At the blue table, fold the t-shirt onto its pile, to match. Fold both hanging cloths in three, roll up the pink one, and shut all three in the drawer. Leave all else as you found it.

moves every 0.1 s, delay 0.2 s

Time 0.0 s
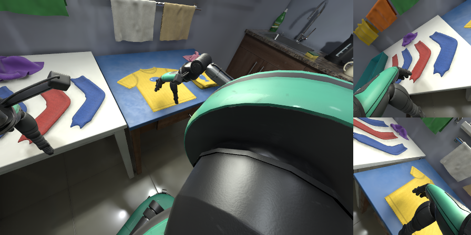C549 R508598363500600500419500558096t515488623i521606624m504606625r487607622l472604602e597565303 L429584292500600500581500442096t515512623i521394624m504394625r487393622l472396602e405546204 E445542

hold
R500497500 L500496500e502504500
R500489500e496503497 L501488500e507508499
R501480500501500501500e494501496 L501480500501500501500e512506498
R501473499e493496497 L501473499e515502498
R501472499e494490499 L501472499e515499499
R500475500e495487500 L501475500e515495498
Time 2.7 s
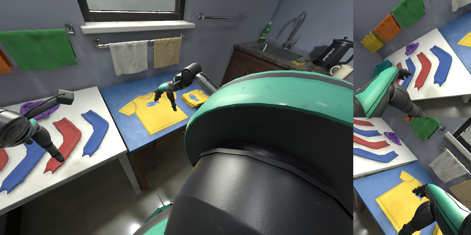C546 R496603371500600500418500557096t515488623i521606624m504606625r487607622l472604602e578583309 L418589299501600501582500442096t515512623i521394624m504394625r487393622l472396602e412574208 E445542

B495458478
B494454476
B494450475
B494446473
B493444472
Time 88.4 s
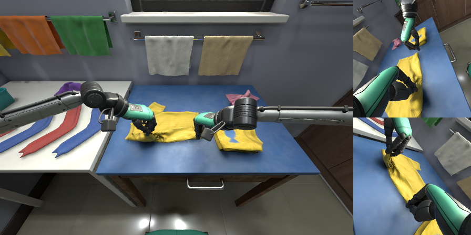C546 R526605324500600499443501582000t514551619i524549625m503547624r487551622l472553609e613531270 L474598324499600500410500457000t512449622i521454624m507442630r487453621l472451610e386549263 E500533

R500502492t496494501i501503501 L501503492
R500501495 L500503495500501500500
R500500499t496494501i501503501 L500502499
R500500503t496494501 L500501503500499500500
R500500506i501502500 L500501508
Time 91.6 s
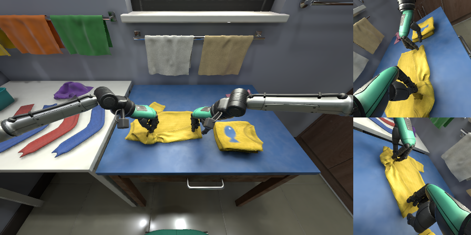C546 R525609335502600497431504573026t510525621i526565629m502566626r487568622l472568610e608531275 L474607335500600500413500450000t512449622i521454624m507441630r487453621l472451610e391552268 E500533

R499496505501487501500t502501501i498506499
R499497505501487501500i498505498
R499498505501488501500t501501501i498505498
R499499505500488501500t501501501i499504498
R499499505500488500500i499500498m501500500
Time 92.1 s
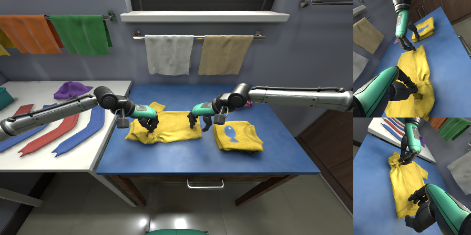C546 R525607338501600499416501554038t513520623i523572629m503573625r487573622l473575609e607531276 L474607335499600500413500450000t512449622i521454624m507441630r487453621l472451610e391552268 E500533

R499500505500487500500
R499500505500487500500t501501501i499498498
R499500505500488501500
R498500505499488501500
R498500504499488500500
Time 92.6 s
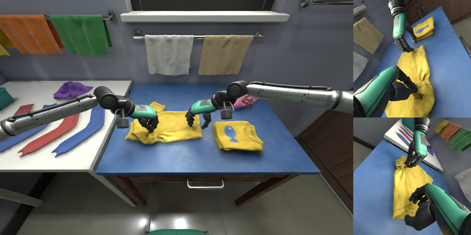C546 R524606340500600499407501537037t514521624i521573626m504573625r487573622l473575609e605536278 L474607335499600500413500450000t512449622i521454624m507441630r487453621l472451610e391552268 E500533

R498500505499488500500e489504508
R498501505499488500500e488504509
R499502506499488500500e487505509
R498503505498488500500
R498501506498488500500
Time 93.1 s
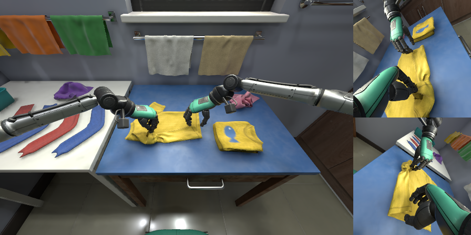C546 R523607343500600498401500516037t514521624i521573625m504573625r487573622l473575609e600539281 L474607336499600500413500450000t512449622i521454624m507441630r487453621l472451610e391552268 E500533

R498502505498487500500
R498502505498487500500
R497503505498488500500
R497504505498489500500
R498502503499493500500
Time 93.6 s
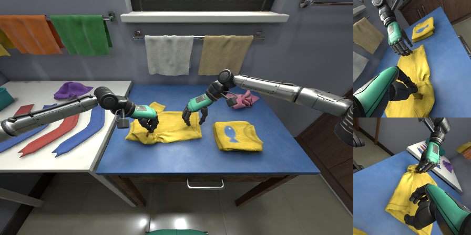C546 R522608346501600494400500491037t515521624i521573625m504573625r487573622l473575609e592543286 L474607335499600500413500450000t512449622i521454624m507441630r487453621l472451610e391552268 E500533

hold
hold
R498501498500498500500
R495503497500497500500
R492504496501495500500
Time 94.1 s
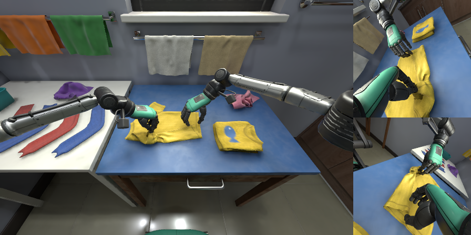C546 R522609347501600493401500483037t515521624i521573625m504573625r487573622l473575609e587545289 L474607335499600500413500450000t512449622i521454624m507441630r487453621l472451610e391552268 E500533

R491504496501495500500
R490504495501494500500
R490504495501494500500
R491503496501495500500
R493502497500496500500
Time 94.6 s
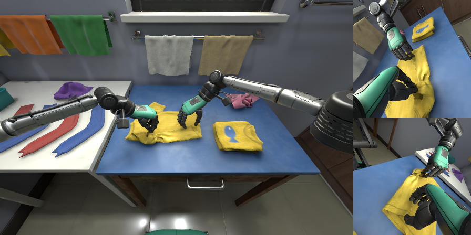C546 R518611345502600494403500475037t515521624i521573625m504573625r487573622l473575609e584546290 L474607335499600500413500450000t512449622i521454624m507441630r487453621l472451610e391552268 E500533

R496501498500498500500
hold
hold
hold
R500502500
R500504500e499498501
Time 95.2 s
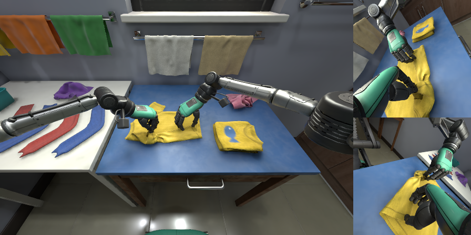C546 R515612344502600495405500470037t515521624i521573625m504573625r487573622l473575609e582547291 L474607335499600500413500450000t512449622i521454624m507441630r487453621l472451610e391552268 E500533

R499505499
R499505499
R499505499
R500505500
hold
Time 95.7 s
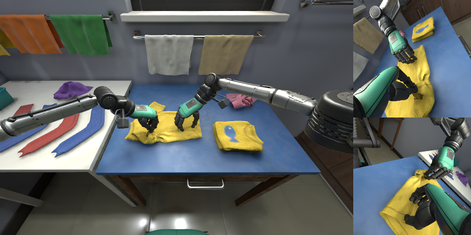C546 R515614344502600495405500470037t515521624i521573625m504573625r487573622l473575609e582547291 L474607335500600500413500450000t512449622i521454624m507442630r487453621l472451610e391552268 E500533

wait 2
Rt501500500
hold
Rt500505500i500496500m500495500r500494500l500495500
hold
Rt500505500i500496500r500494500l500495500
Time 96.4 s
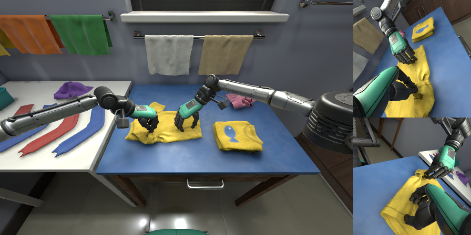C546 R515614344502600495405500470036t515521624i521573625m504572625r487573622l473575609e581547291 L474607335500600500413500450000t512449622i521454624m507442630r487453621l472451610e391552268 E500533

Rt500506500i500496500m500496500r500494500l500495500
Ri500496500m500496500r500494500l500495500
Rt500506499i500496500m500496500r500494500l500495500
Rt500506499i500496500m500496500r500494500l500495500
Ri500496500m500496500r500494500l500495500
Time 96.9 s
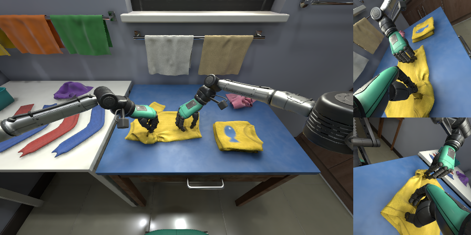C546 R515614344502600495405500470024t515527625i521566625m504566625r487562622l473566609e581547291 L474607335500600500413500450000t512449622i521454624m507441630r487453621l472451610e391552268 E500533

Rt500504500i500496500m500496500r500494500l500495500
Rt500504500i500495500m500496500r500494500l500495500
Rt500504500i500495500m500496500r500494500l500495500
Rt500505500i500495500m500496500r500494499l500495500
Rt500505500i500495500m499496500r500495499l500495500
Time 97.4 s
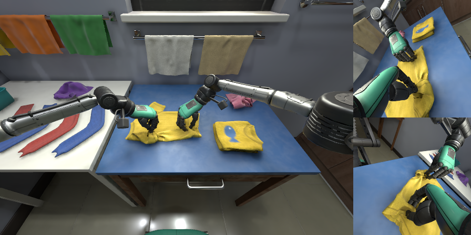C546 R515614344502600495405500470013t515532624i521560625m504560625r487553622l472558609e581547291 L474607335500600500413500450000t512449622i521454624m507442630r487453621l472451610e391552268 E500533

Rt500506500i500494500m499495500l500495500
Rt500507499i500493499m500495500l500495500
Rt500503499i500492499m500495500
Ri500492498m500494499
Rm500493499
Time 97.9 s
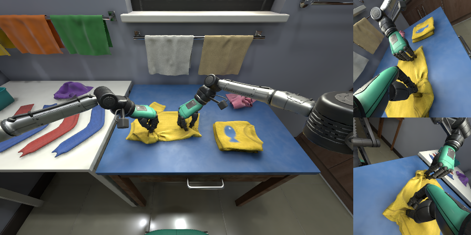C546 R515614344502600495405500470006t515534626i521555626m504555626r487547621l472550609e581547291 L474607335500600500413500450000t512449622i521454624m507441630r487453621l472451610e391552268 E500533

Ri500497499m500493499
Rt501511497i499495498m501497498
Rt502526491i498487495m501495496
Rt504538483i498480491m501491495
R501503499t505540479i498477489m501489494
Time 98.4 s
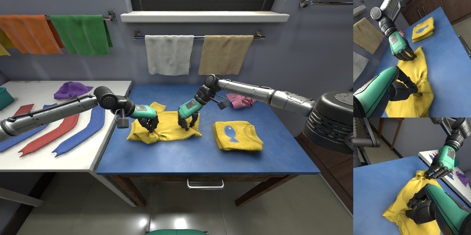C546 R515614344502600495405500470003t515534625i521551626m504551626r487547621l472549609e581547291 L474607335500600500413500450000t512449622i521454624m507441630r487453621l472451610e391552268 E500533

hold
Rt505539480m502488494
hold
hold
hold
Rt505539479
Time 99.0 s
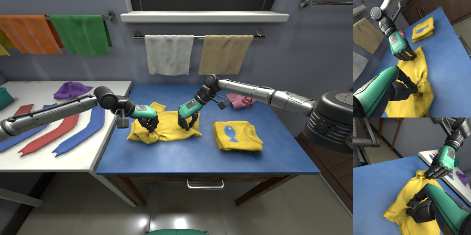C546 R515614344502600495405500470000t515537625i521551626m505552626r487547621l472549609e581547291 L474607335500600500413500450000t512449622i521454624m507441630r487453621l472451610e391552268 E500533

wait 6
R501504499
hold
hold
hold
R501500499 L500498499
R501496498500501500500 L500496497
R501492497500502500500 L500494496500501500500
R501490497500502500500 L500494495
R501489497500502500500 L500494495500502500500
R501490496500503500500 L500494494
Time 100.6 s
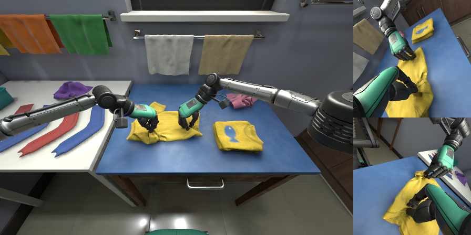C546 R515612343502600495404500472000t516537625i521551626m506553626r487547621l472549609e583546290 L474605334500600500413500451000t512449622i521454624m507442630r487453621l472451610e390552268 E500533

R501491496500503500500 L500494494
R502491495500503500500 L501494493500501500500
R502491494500504500500 L500495493500502500500
R501491493500504500500 L500495493
R501492490501504500500 L499495492500502500500
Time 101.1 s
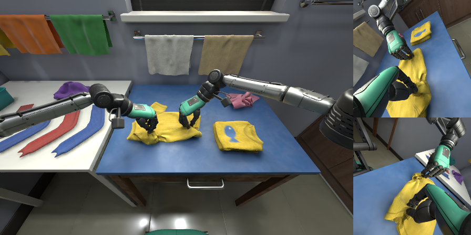C546 R516608341502600495403500476000t515537625i521551626m506553626r487547621l472549609e587544289 L474603331499600500412500453000t512449622i521454624m507442630r487453621l472451610e389551266 E500533

R501493489501505500500e514491493 L500494491
R502493486502506500500 L500494490500502500500
R501492485502506501500 L499494490500502500500
R502493483502506501500 L499495490499502500500
R501494484502506500500 L499495490499502500500
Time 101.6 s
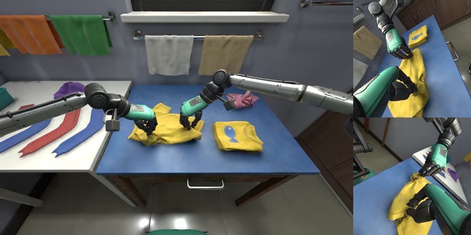C546 R516604336501600497401501485000t515537625i521551626m506553626r487547621l472549609e594540285 L474600327500600501410500456000t512449622i521454624m507442630r487453621l472451610e387550264 E500533

R501496489 L500497493
hold
hold
hold
hold
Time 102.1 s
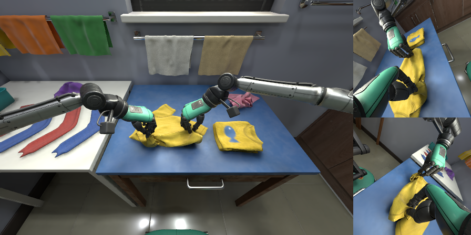C546 R517602331501600500400501492000t515537624i521551626m506553627r487547621l472549609e601538281 L473599324499600500409499458000t512449622i521454624m507442630r487453621l472451610e386549263 E500533

hold
hold
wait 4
R501504505 L500502502
R501508510500498500500 L500506504
R501510512500497500500 L501508505
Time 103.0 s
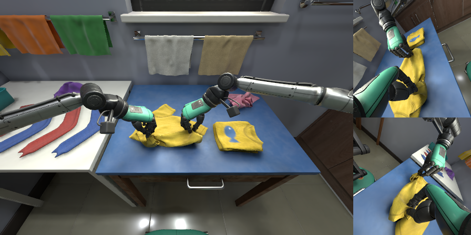C546 R517602331501600500400501491000t515537624i521551626m506553627r487547621l472549609e600538281 L473599324499600500409499458000t512449622i521454624m507442630r487453621l472451610e386549263 E500533

R500509511500497500500 L501507504
R501509509 L501506503
R501509507500498500500 L501506502
R501509506 L501506502e501499502
R500508505500498500500 L500505502
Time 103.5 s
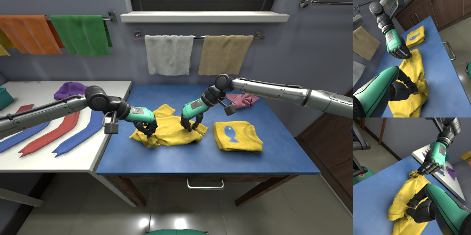C546 R517607336501600499401501488000t515537624i521551626m506553627r487547621l472549609e597541284 L474602326499600500409499458000t512449622i521454624m507442630r487453621l472451610e387550264 E500533

R500509504t505538480 L500504503
R501509504500498500500e494502503 L500504502
R501508504499499500500 L501504502
R501507503499499500500 L501504501
R501509501498499500500 L500505500
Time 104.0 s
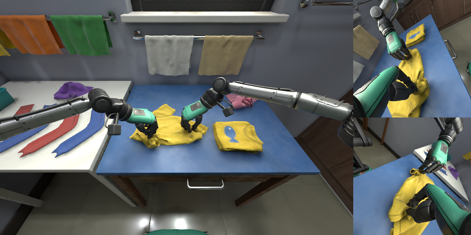C546 R517612339501600499401500484000t515537624i521551626m506553627r487547621l472549609e594544285 L474605327499600500409499458000t512449622i521454624m507442630r487453621l472451610e388551265 E500533

R501508501 L500504500
R500505501
R500503500
hold
hold
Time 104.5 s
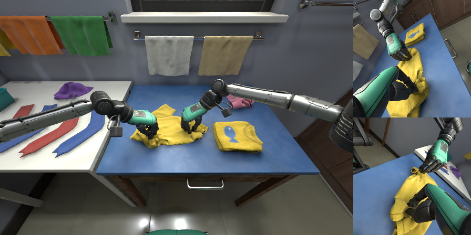C546 R518614340500600497401500484000t515537624i521551626m506553627r487547621l472549609e591546287 L474607328499600500409499458000t512449622i521454624m507442630r487453621l472451610e388552265 E500533

hold
hold
hold
L500499501
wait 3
R502503500t504534483i498481491m499490494r500502501l500502500
R503503500t502515493i499497498m498502497r499512502l498509501
R503503500t500491499i500516500m499514499r499521501l499520501
R503502501t500481500i500519500m499519500r500522501l500521500
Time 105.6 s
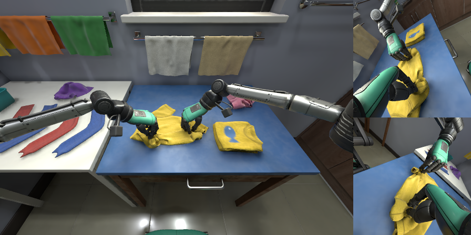C546 R518614340500600497401500483000t515538624i521552626m505553626r487548622l472550609e592546287 L474607328499600500409499458000t512449622i521454624m507442630r487453621l472451610e388552265 E500533

R503501501t500478501i500519499m500519500r501513499l501515499
R503501500t500481501i500516498m500515500r501509499l501509499
R503501499t500488500i500511498m500511500r501504499l501505500
R503501499i500507499l501503500
R503501500t500501500i500504500m500505501r500499500l501499500
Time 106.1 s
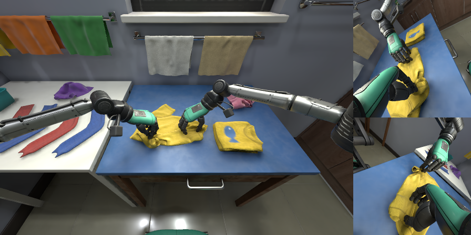C546 R519615340500600497401500483043t515517624i521576625m504575624r487573622l472575609e592546286 L474607328499600500409499458000t512449622i521454624m507442630r487453621l472451610e388551265 E500533

R503501500t501516499i500495501m500498501
R503500500t502529495i500487500m500493500
R503500500499500499500t503538488i500480497m500489498
R504501500t503527490i500484497m500490498r500499500l500499500
R503501500t501509497i500492498m500493499r500495500l500495500
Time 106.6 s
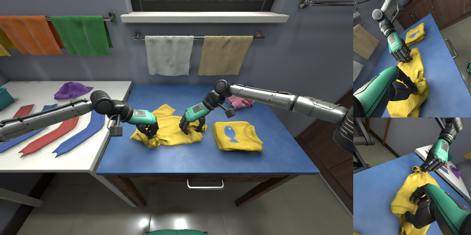C546 R520615340500600497401500483032t516529623i521575625m504576625r487573622l473575609e593546286 L474607328499600500409499458000t512449622i521454624m507442630r487453621l472451610e388551265 E500533

R502500500t499495504i500497501m500497501r500494500l500494500
Rt499492505i500499501m500499502r500495500l500495500
Rt499491504r500496500l500496500
Rm500499500r500496500l500496500
Rt499495502i500501500m500499500
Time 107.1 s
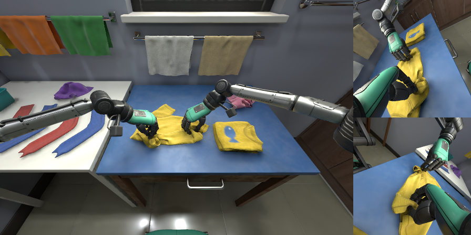C546 R521615340501600496401500483009t516542621i521565624m504567625r487567622l472569609e593546285 L474607328499600500409499458000t512449622i521454624m507442630r487453621l472451610e388551265 E500533

Rt499496502r500498500
Rt499496502i500502501m500500501
R501499500t500497501
R501495500501504500500r500499500l500499500
R502489500502509500500m500499500
R502485501502512500500r500499500
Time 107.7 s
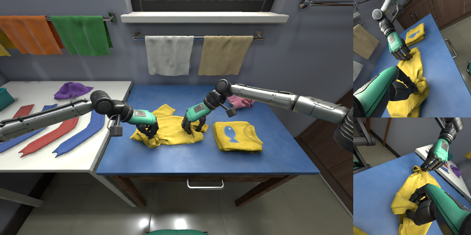C546 R522615340501600496401500484018t515534624i521567625m504567625r487563622l472565609e593546285 L474607328499600500409499458000t512449622i521454624m507442630r487453621l472451610e388551265 E500533

R502485501502512500500e513487493
R502487502502512500500t500493501r500505500l500505500e511487494
R503487503501513500500t500488501i500505500m500506500r500510500l500510500 L499500500
R504488504500514500500t500487500i500507500m500508500r500510500l500510500
R504488504500514500500t500492500r500507500l500507500 L500500500
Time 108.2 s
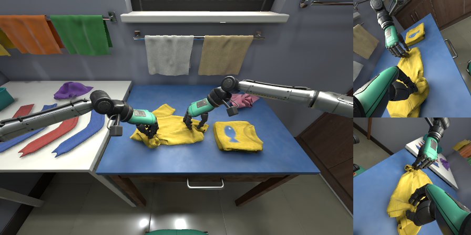C546 R523608340501600500400501504022t515530624i521567625m504567625r487565622l472567609e599541282 L474607328499600500409499458000t512449622i521454624m507442630r487453621l472451610e388551265 E500533

R504489505500514500500r500504500
R505489506500514500500
R506491507500515500500
R506491508500516500500e505487495
R506492509500516500500
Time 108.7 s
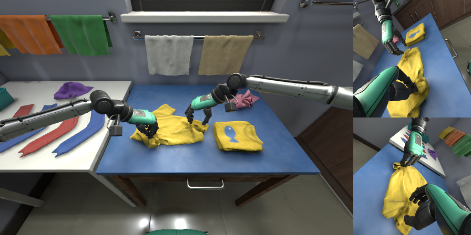C546 R525602343501600499404501529040t515520625i521574625m504574625r487575622l472576610e603536279 L474607328499600500409499458000t512449622i521454624m507442630r487453621l472451610e388551265 E500533

R506492509501515500500
R504495506500510500500
hold
hold
hold
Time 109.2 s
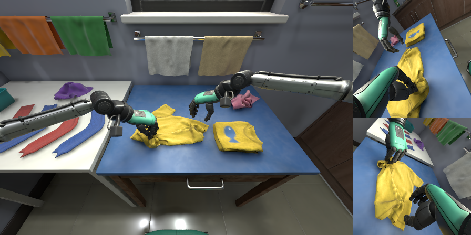C546 R528599347500600499414500550040t515520625i521574625m504574625r487575622l472576610e605532278 L474607328499600500409499458000t512449622i521454624m507442630r487453621l472451610e388552265 E500533

R503506501500500500500t500507500i500495500m500495500r500495500l500496500
R507511503l500491500
R509514505499500501500t500506500i500495500m500495500r500495500l500496500
R508513505499500501500t500504500i500495500m500495500r500494500l500496500
R506513504499500501500t500503499i500498500m500499500
R505512503t501514496i500493498m500497499
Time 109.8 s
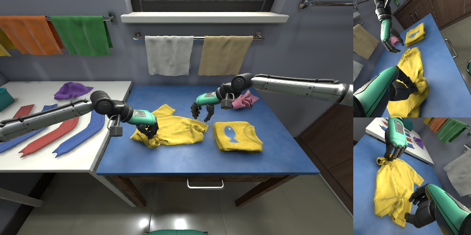C546 R530603348500600499414500550028t515526625i521569625m504569625r487570622l472569610e605534278 L474607328499600500409499458000t512449622i521454624m507442630r487453621l472451610e388552265 E500533

R505510503499500500500t500503500i500498500m500499500
R504510502499500500500t501509498i500494499m500496499
R503509502499500501500t499494502i500502501m500499501
R502509501499500501500
R502508501i500503501
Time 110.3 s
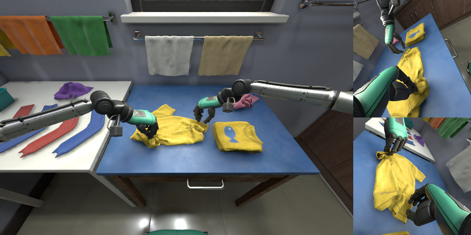C546 R532609350499600497414501550014t516535623i521563625m504565625r487565622l472568610e604538278 L474607328499600500409499458000t512449622i521454624m507442630r487453621l472451610e388552265 E500533

R502507501499500500500
R502507501e498501502
R502507501499500501500t500499500e498501502
R501506501
R501506500
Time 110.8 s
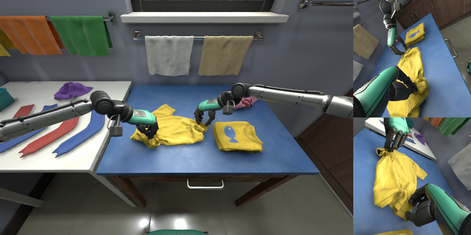C546 R533613351498600495414501550020t515530625i521565626m504565626r487565622l472568610e604540279 L474607328499600500409499458000t512449622i521454624m507442630r487453621l472451610e388552265 E500533

R500505500499500500500
R500504500
hold
hold
R501503503500499500500m500501500 L500497498501501500500
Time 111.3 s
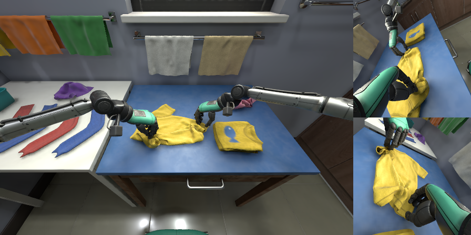C546 R534615351497600494414500550021t515529625i521565626m504564625r487565622l472568610e603541280 L474607328499600500409499458000t512449622i521454624m507442630r487453621l472451610e388551265 E500533

R501503507500497500500 L500495496
R500503509500496500500 L499494495501501500500
R499503509499496500500 L499495495
R499503509499497500500 L499496495500501500500
R499503509500497500500 L500497494500502501500
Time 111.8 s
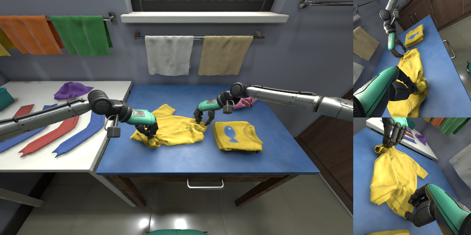C546 R533615354497600494412500547021t516529625i521564626m504564625r487565622l472568610e601542281 L474605326499600501409500459000t512449622i521454624m507442630r487453621l472451610e387551264 E500533

R499503509500497500500m500502501 L500497494501502501500
R499503509500496500500 L499497494501502500500
R498503509500496500500i500501499 L499498494501502500500
R498503509500496500500 L499499494500502500500
R498503508500497500500t498500500 L500499494500502500500
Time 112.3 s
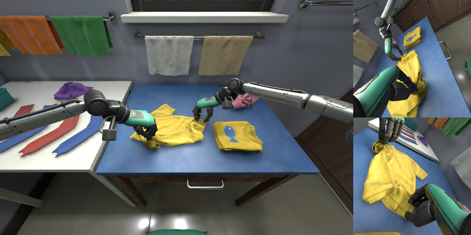C546 R533615358497600493409500542021t516529625i521564625m504564625r487565622l472568610e596545284 L473603323499600502408500462000t512449622i521454624m507442630r487453621l472451610e386550263 E500533

R499503509500497500500i500500501m499502502 L500499493500502500500
R498503508500496500500 L500499493500502500500
R498504508500496500500 L500500493500502500500
R498504508500496499500 L500500494500503500500
R498504508500497499500t499501499m500504501 L500500493500503500500
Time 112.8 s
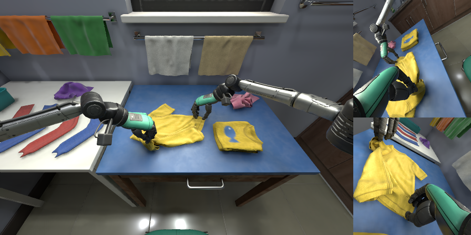C546 R532615362497600493407500537020t515529624i521565625m504564625r487565622l472568610e591547287 L473603320499600503406500465000t512449622i521454624m507442630r487453621l472451610e385550261 E500533

R497504508500497500500 L500501493500503500500
R497504508500496500500 L500502493501503500500
R497504508500496500500m500505502 L500503493501503500500
R496504508500496499500i500501500 L500504493500503500500
R496504507500497499500t500499501 L500505492500503500500
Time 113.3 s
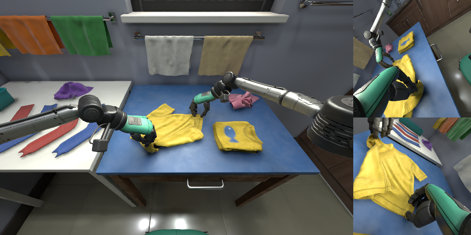C546 R530615366498600493405500531019t514530624i521564625m504564625r487565622l472568610e584549290 L473603316499600504405500469000t512449622i521454624m507442630r487453621l472451610e384550259 E500533

R496504507499497500500 L500506492500504500500
R496504507499496500500 L500506492500504500500
R495504507500496499500i500501500 L500507492500504500500
R495505508500496499500 L500507492500504500500
R495505507500497500500m500505502 L500508492500504500500
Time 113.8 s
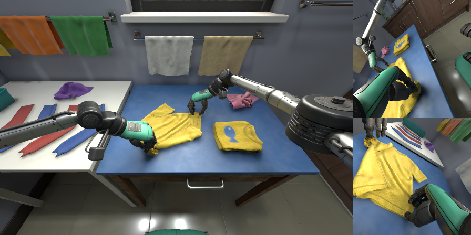C546 R528615371498600493403500524021t515529624i521565625m504565625r487565622l472568610e574550293 L473606312499600505403500476000t512449622i521454624m507442630r487453621l472451610e383550257 E500533

R495505505500497500500i499501500 L500508492500504500500
R496505502e459504502 L500508492500504500500
Rm499504502e467503501 L500505495
hold
L500501500
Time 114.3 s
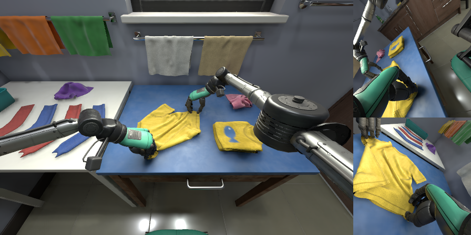C546 R526615374498600494402500520022t515528625i520565625m504565625r487565622l472568610e558551295 L473610308499600505402500483000t512449622i521454624m507442630r487453621l472451610e382551256 E500533

R500505499499499500500t500501500i501499500
hold
hold
hold
R500502500500501499500e525500501 L500501499500501500500
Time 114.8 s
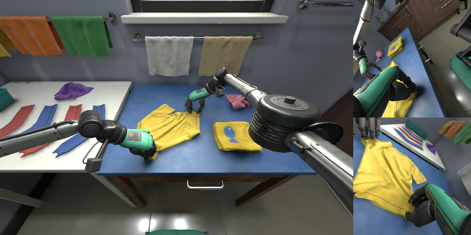C546 R526615374499600494402500519022t515528625i521565625m504565625r487565622l472568610e554551295 L473611308499600505402500483000t512449622i521454624m507442630r487453621l472451610e382551255 E500533

R499498497500502499500e549496499 L499502498
R498494493501504500500m500503502e554492497 L499503497500501500500
R497489490501504501500e544490494 L499502496500501500500
R496486490502504500500m501501501 L498502495500502500500
R496488490501504500500m501498499 L498504494
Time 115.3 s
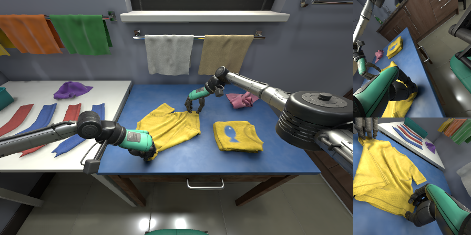C546 R525613371499600494403501523022t515529625i521565625m503568627r487565622l472568610e568549294 L473611306499600505401500484000t512449622i521454624m507442630r487453621l472451610e381551254 E500533

R496489493501504500500m500497498 L499503496500501500500
R498491494501504500500m500497498 L499502496500501500500
R499495496
hold
hold
